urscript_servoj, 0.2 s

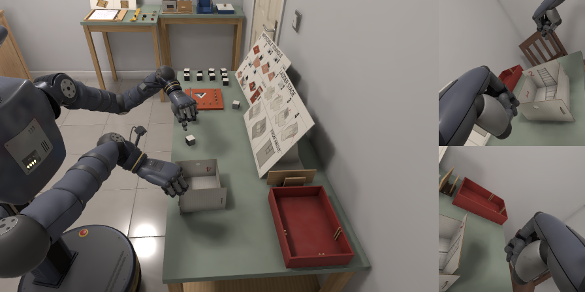R joints 103 22 -101 116 -139 91 -78, 555 -22 1006, 37 -3 -93, 93 -8 37, 0, tips 21 44 81, 17 48 124, 6 43 74, -10 40 66, -22 39 60. L joints 16 49 12 116 91 -72 -22, 494 274 1005, 29 -39 -87, -61 63 -48, 0, tips 21 -44 81, 17 -48 125, 6 -44 74, -10 -40 66, -22 -39 60. Torso joints 633. Base. Camera 720 -507 1627, -9 75 -66, 99 15 3
servoj([1.8034, 0.3762, -1.7579, 2.0177, -2.4304, 1.5812, -1.3531]) # right
rq_move(255) # right
set_thumb([0.021, 0.044, 0.081]) # right
set_index([0.017, 0.048, 0.124]) # right
set_middle([0.006, 0.043, 0.074]) # right
set_ring([-0.010, 0.040, 0.066]) # right
set_little([-0.022, 0.039, 0.060]) # right
servoj([0.2738, 0.8475, 0.2062, 2.0228, 1.5861, -1.2484, -0.3916]) # left
rq_move(255) # left
set_thumb([0.021, -0.044, 0.081]) # left
set_index([0.017, -0.048, 0.125]) # left
set_middle([0.006, -0.044, 0.074]) # left
set_ring([-0.010, -0.040, 0.066]) # left
set_little([-0.022, -0.039, 0.060]) # left
set_torso([0.633])
set_base([0.000, 0.000, 0.0000])

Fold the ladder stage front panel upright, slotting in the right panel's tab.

servoj([1.8045, 0.3787, -1.7576, 2.0229, -2.4295, 1.5835, -1.3518]) # right
set_index([0.017, 0.048, 0.125]) # right
set_middle([0.006, 0.043, 0.075]) # right
set_little([-0.023, 0.039, 0.061]) # right
servoj([0.2720, 0.8489, 0.2092, 2.0254, 1.5876, -1.2494, -0.3893]) # left
set_middle([0.006, -0.043, 0.074]) # left
set_little([-0.023, -0.039, 0.061]) # left
